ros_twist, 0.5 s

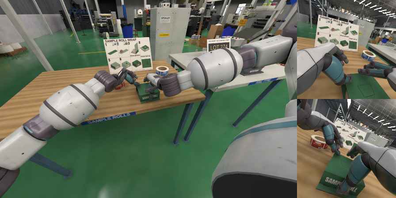R 666 -398 56, 44 -5 -89, 81 -39 43, 119, tips 22 -13 151, 30 128 154, 6 130 154. L 767 -371 82, -11 -74 -67, -93 32 -19, 46, tips 22 -25 153, 30 -91 154, 6 -92 154. Camera 241 -52 438, 59 -48 -65, -63 -77 0

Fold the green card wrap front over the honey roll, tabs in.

right_twist: {linear: {x: 0.071, y: -0.030, z: 0.102}, angular: {x: 0.00, y: 0.01, z: 0.01}}
right_gripper: {position: 0.117}
right_thumb: {thumb_x: 0.000, thumb_y: 0.000, thumb_z: 0.000}
right_index: {index_x: 0.000, index_y: 0.000, index_z: 0.000}
right_middle: {middle_x: 0.000, middle_y: 0.000, middle_z: 0.000}
left_twist: {linear: {x: -0.001, y: 0.000, z: 0.006}, angular: {x: 0.00, y: 0.00, z: 0.00}}
left_gripper: {position: 0.056}
left_thumb: {thumb_x: -0.001, thumb_y: -0.001, thumb_z: 0.002}
left_index: {index_x: 0.000, index_y: 0.000, index_z: 0.000}
left_middle: {middle_x: 0.000, middle_y: 0.000, middle_z: 0.000}
